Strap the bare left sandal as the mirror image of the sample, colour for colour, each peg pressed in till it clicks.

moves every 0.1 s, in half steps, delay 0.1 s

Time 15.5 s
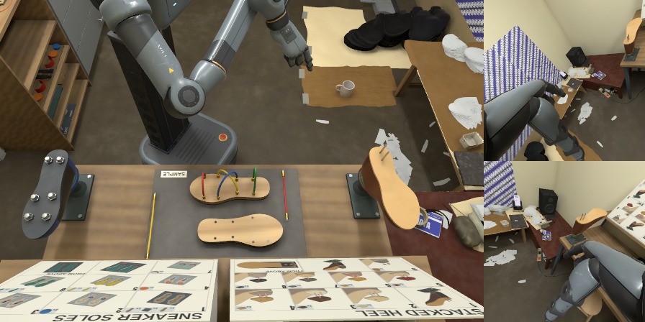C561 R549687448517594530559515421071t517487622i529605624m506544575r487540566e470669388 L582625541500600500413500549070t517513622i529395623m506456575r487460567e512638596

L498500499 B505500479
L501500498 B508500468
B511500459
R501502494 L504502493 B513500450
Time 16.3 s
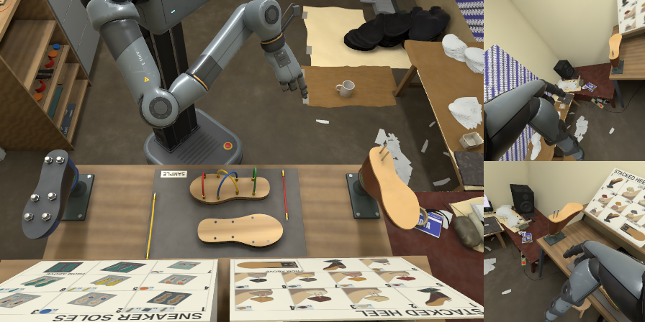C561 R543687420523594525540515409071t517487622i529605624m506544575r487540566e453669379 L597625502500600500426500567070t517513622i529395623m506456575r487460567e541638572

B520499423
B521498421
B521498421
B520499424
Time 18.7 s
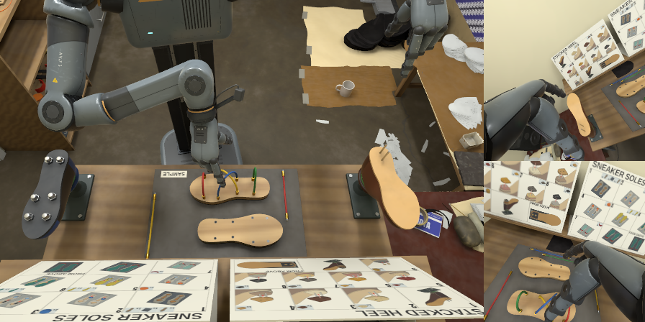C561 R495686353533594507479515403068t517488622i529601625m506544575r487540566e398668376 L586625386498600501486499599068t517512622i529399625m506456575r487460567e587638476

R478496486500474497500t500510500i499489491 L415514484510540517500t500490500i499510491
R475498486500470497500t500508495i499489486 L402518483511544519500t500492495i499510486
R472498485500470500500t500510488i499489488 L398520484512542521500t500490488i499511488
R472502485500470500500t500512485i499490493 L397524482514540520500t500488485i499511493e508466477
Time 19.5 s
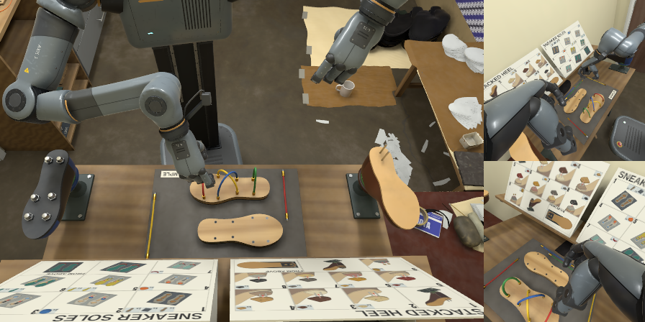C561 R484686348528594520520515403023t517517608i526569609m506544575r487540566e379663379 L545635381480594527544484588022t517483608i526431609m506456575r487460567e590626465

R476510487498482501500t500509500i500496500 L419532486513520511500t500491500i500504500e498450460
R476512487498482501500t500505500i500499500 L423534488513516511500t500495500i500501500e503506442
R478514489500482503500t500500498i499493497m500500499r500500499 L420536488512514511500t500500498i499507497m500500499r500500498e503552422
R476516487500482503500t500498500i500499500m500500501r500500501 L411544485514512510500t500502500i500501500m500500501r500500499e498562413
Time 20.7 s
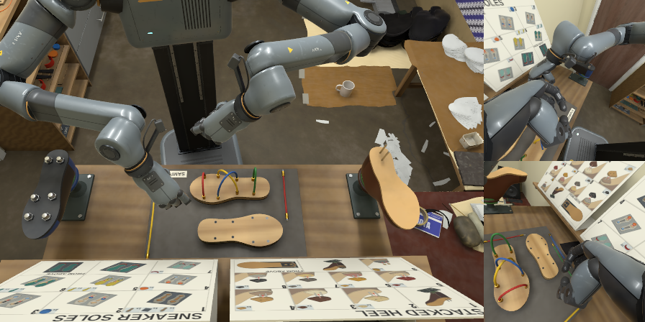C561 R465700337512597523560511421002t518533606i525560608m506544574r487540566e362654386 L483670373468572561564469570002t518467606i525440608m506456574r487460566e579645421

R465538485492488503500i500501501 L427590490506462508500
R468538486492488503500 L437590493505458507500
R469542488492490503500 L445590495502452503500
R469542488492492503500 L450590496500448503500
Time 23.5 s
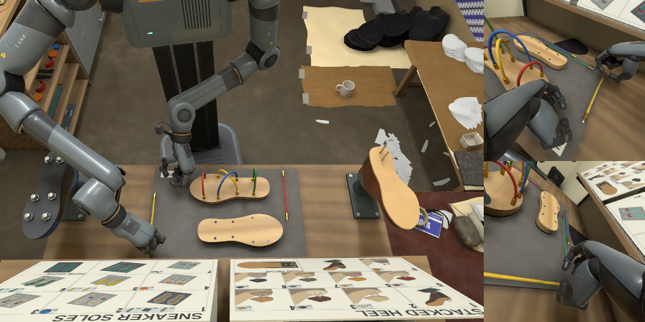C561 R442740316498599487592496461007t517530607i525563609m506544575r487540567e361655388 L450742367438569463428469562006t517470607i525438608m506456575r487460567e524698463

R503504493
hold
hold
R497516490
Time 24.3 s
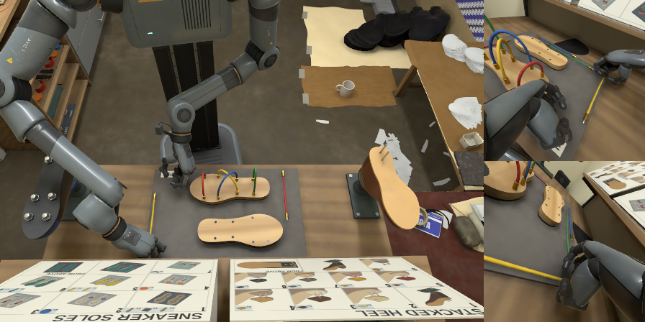C561 R441748311499599486594496466007t517530607i525563609m506544575r487540567e367656383 L450742367438569463428469561006t517470607i525438608m506456575r487460567e524698463

R498514497
R501508502
hold
hold
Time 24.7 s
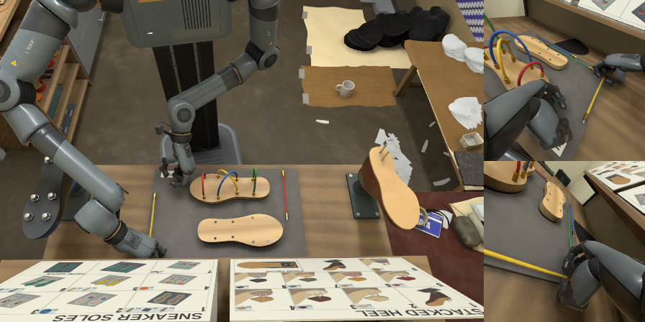C561 R441750310499599485594496466006t517530607i525562609m506544575r487540567e369657382 L450742367438569463428469561006t517470607i525438608m506456575r487460567e524698463

hold
R498502501t500505500i499495500
R498500501
hold
Rt500503500i499495500
hold
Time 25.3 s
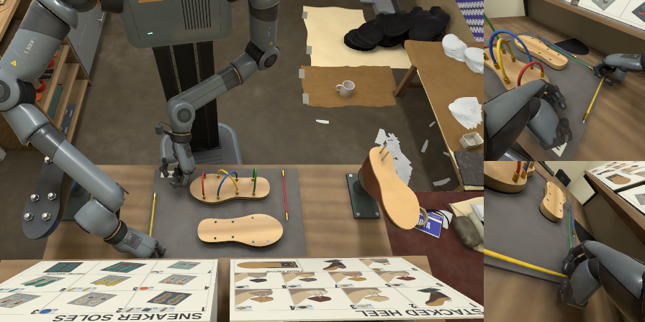C561 R441751310499599486594496466000t517534607i525558609m506544575r487540567e369657382 L450742367438569463428469561006t517470607i525438608m506456575r487460567e524698463

Rt500502500i499496500
Rt500503500i499495500
hold
Rt500504500i499495499
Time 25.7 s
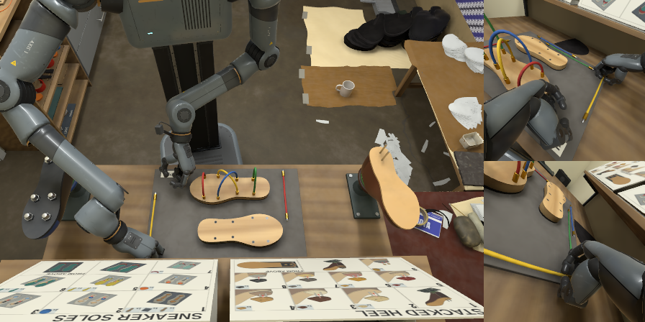C561 R441750310499599486594496466000t517536608i525554609m506544575r487540567e369657382 L450742367438569463428469561006t517470607i525438608m506456575r487460567e524698463

Rt500501499i500499499
Rt501506497i500494496m500500498r500500499
Rm500500497r500500497
R500494503502502499500
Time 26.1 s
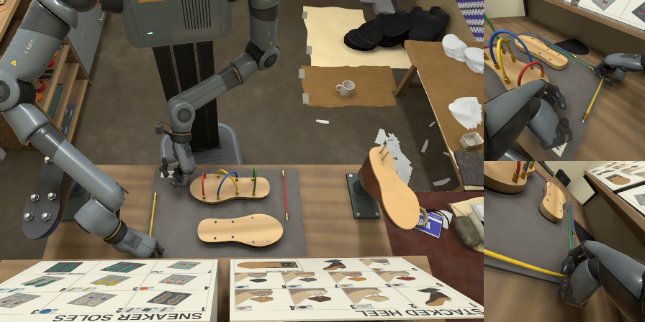C561 R441750310499599486594496466000t517536608i524553609m506544575r487540567e369657382 L450742367438569463428469561006t517470607i525438608m506456575r487460567e524698463

R499484508t501505498i500495497m500500497r500500497
R499470516506506501500r500501498
R497458527513514501500i500494497m500500497r500501498
R492448537519522499500t501506498m500500497r500500497 L503498500
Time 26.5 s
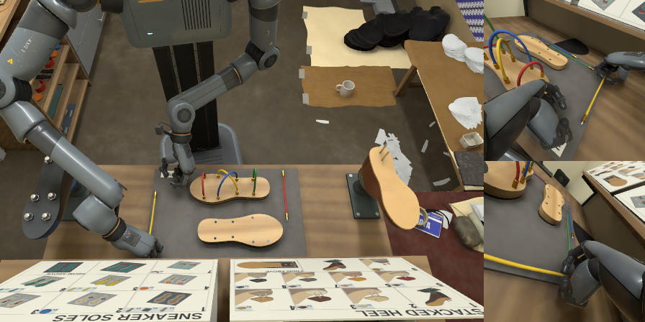C561 R440747312499599488593497463000t517536608i524553609m506544571r487540563e366655383 L450742367438569463428469561006t517470607i525438608m506456575r487460567e524698463

R489444547525528497500t501507497i500493496m500500497r500500497
R489444554531534495500m500500497
R489442557535538495500t501508496i499492495r500501498 L502500499
R486444559536540492500t501509496
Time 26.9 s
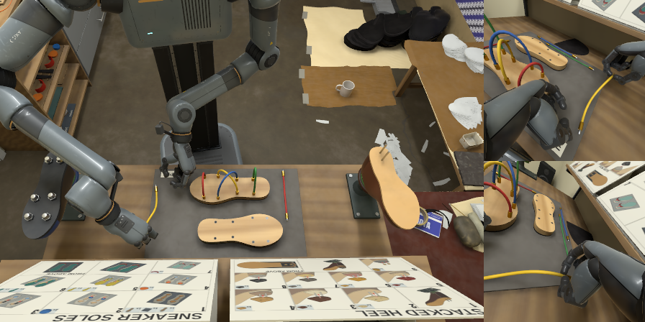C561 R438735323500600506583503445000t517536608i524552609m506544568r487541560e358650388 L450742367438569463428469562006t517470607i525438608m506456575r487460567e524698463

R484446560535540487500i499491495 L503500500
R483450559536540485500t501510495i499491494 L503500500
R482452557534540483500i499490494
R481456553531538481500t501511494i499489493 L503500500
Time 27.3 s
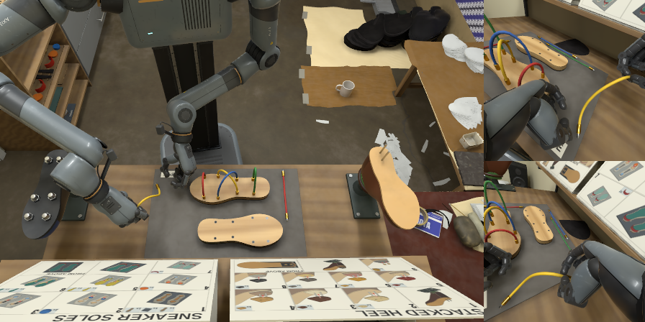C561 R435723337514594530564515424000t517536608i524552609m506544566r487542559e349641396 L451742367438569463428469562006t517470607i525438608m506456575r487460567e524698463

R482462544526534482500t502512494
R483472532521526485500m500501499
R484482519515520487500t502513493i499488492r500501499 L502498499
R489492508510512490500t502512494i499489493m500501498r500501498
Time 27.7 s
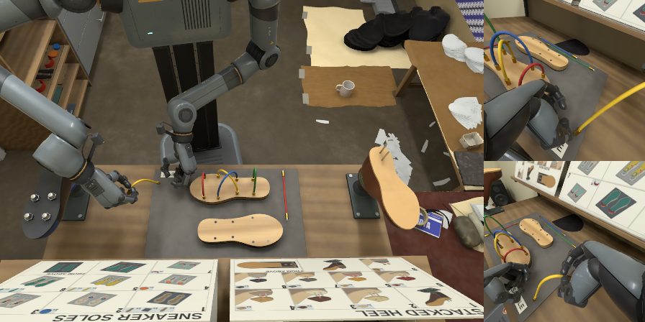C561 R431714347535584542545524414000t517536608i524552609m506544566r487542559e343631404 L451742367438569463428469562006t517470607i525438608m506456575r487460567e525698463

R491498501t501508496i499493495m500500498
R494500499502502499500t501507497i499493496
hold
hold
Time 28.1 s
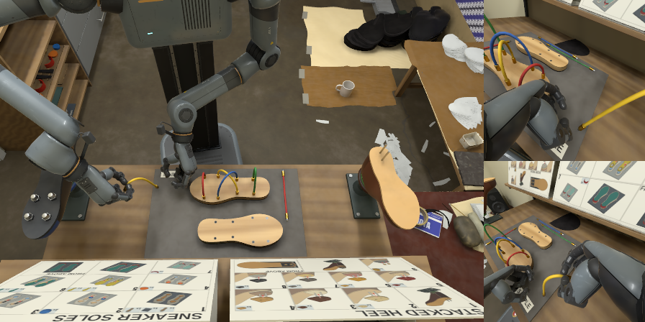C561 R430713348542580544541526413000t517536608i524552609m506545564r486543557e342628406 L451742367438569463428469561006t517470607i525438608m506456575r487460567e525698463

hold
hold
L492504496509498499500
L481508494515498497500
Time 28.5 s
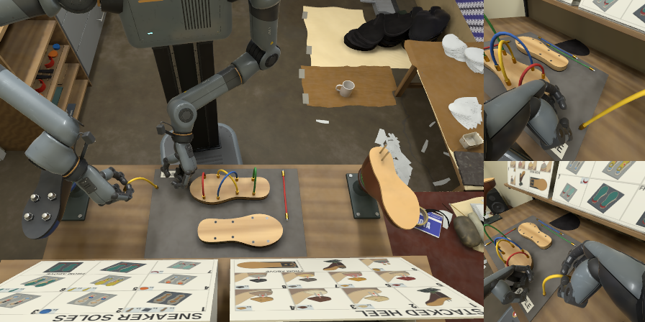C561 R429713348542580543541526413000t517536608i524552610m506545564r486543557e342628406 L451742367438569463428469561006t517470607i525438608m506456575r487460567e525698463

L469512488523500494500
L461514483526502492500
L461508483518502495500e459498456
L468504486510502497500
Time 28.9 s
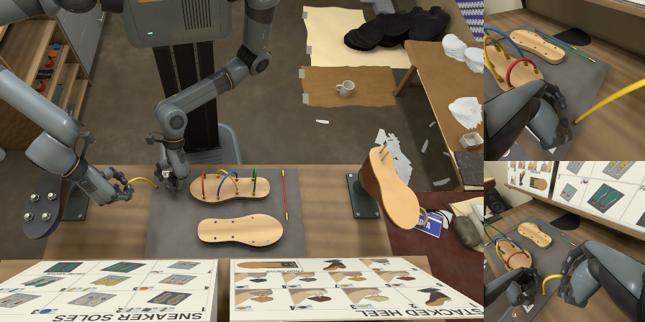C561 R430713348542580543541526413000t517536608i524552610m506545564r486543557e342628406 L445745364441577474426462556006t517470607i525438608m506456575r487460567e515698456

L479500491
L489498495
L495498496
L499500498
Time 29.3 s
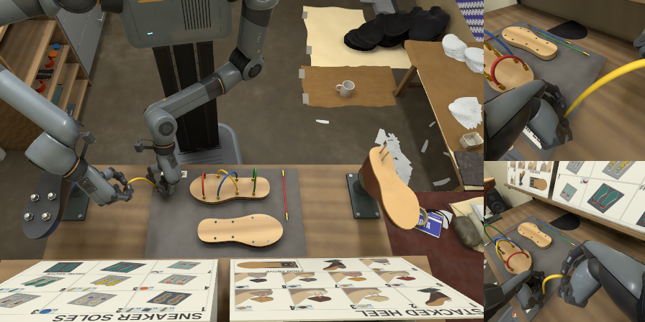C561 R429713348542580543541526413000t517536608i524552610m506545564r486543557e342628406 L440745362442579479426460555006t517470607i525438608m506456575r487460567e511698451

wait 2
L500498500t500497500i500502500
Lt500495500i499504500
L500498500
Li499504500
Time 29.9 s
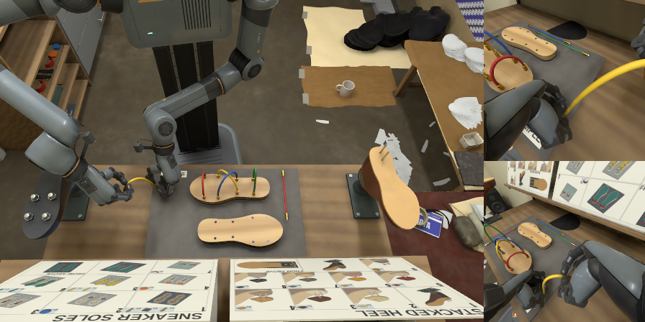C561 R430713348542580543541526413000t517536608i524552610m506545564r486543557e342628406 L440745362442578478426461555003t517468607i525439608m506456575r487460567e511698451

Lt500498500i499504500
Lt500498500i499504500
Lt500497500i499504500
Lt500497500i499505500
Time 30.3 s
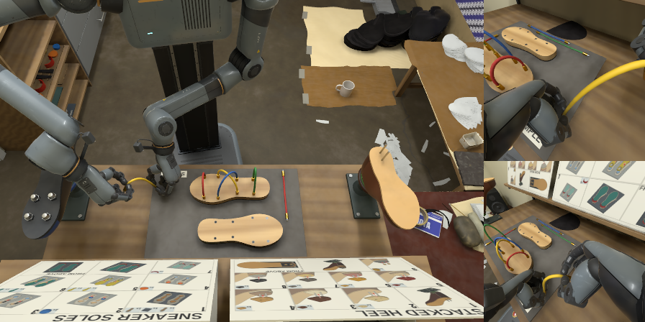C561 R429713348542580543541526413000t517536608i524552610m506545564r486543557e342628406 L440745362442578478426461555000t517465607i525444609m506456575r487460567e511698451

Lt500496500
Lt500495500i499505499
Lt501497498i500503498
Lt501491495i499509494m500500497r500500498
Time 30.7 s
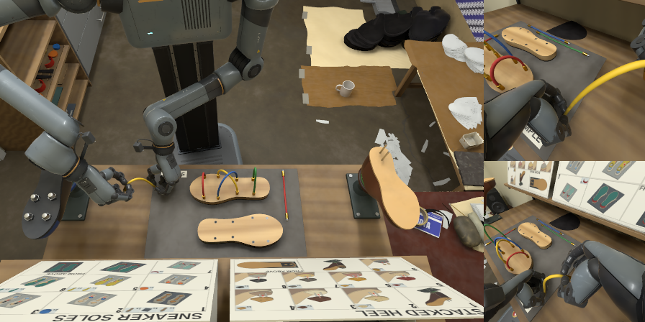C561 R429713348542580543541526413000t517536608i524552610m506545564r486543557e342628406 L440745362442578478426461555000t517464609i524446610m506456575r487460567e511698451

Lt502486492i499514491r500500497
Lt502485492i499514491m500500497
Lt502488494i499511493m500500497r500500497
Li499511493m500500497r500500497
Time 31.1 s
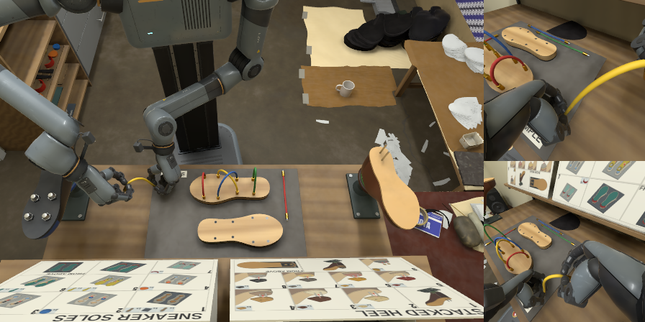C561 R429713348542580543541526413000t517536608i524552610m506545564r486543557e342628406 L440745362442578478426461555000t517462607i524449609m506456572r487460564e511698451

R502500499 L502498499t502488494m500500497
R511502495502500499500 L505488497m500500497r500500497
R522506489503500498500 L511474492i499512492m500500497e511500495
R543512482505502494500e516536471 L527454483497504500500t503487493m500500497r500500497e545500473
